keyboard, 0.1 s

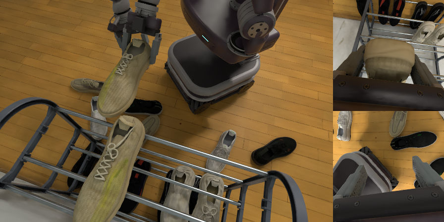R -129 608 593, 21 93 -29, -96 25 11, 94. L -91 484 440, -22 77 -60, 93 -1 -37, 87. Camera 1063, 0 90 44, 100 0 0

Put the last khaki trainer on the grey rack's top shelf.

L> a14 r7 s18 q1 x10
